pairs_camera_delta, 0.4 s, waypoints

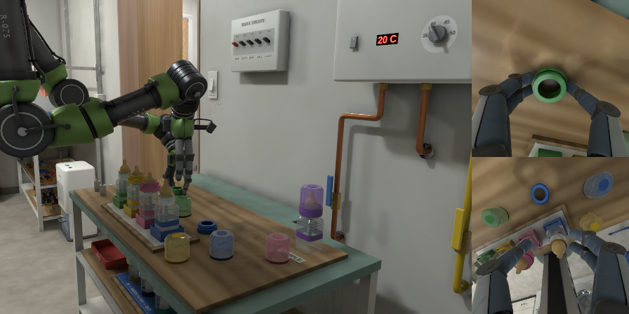R -138 36 957, -4 98 17, 26 17 -95, 59, tips 0 -39 145, 12 37 146, -12 37 146. L -212 119 1375, -2 98 18, 76 13 -64, 48, tips 0 33 145, 12 -32 146, -12 -32 147. Base. Camera 400, 2 -98 -18

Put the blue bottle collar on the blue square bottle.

R: position x=+60 y=+96 z=+59 rotation rx=+0.7 ry=-5.6 rz=-2.0 grip=+4 thumb thumb_x=+0 thumb_y=-2 thumb_z=+0 index index_x=+0 index_y=+2 index_z=+0 middle middle_x=+0 middle_y=+2 middle_z=+0 | L: position x=+0 y=+0 z=+0 grip=-14 thumb thumb_x=+0 thumb_y=-7 thumb_z=-2 index index_x=+0 index_y=+6 index_z=-1 middle middle_x=+0 middle_y=+7 middle_z=-1 | base forward=+0 left=+0 turn_left=+0.0
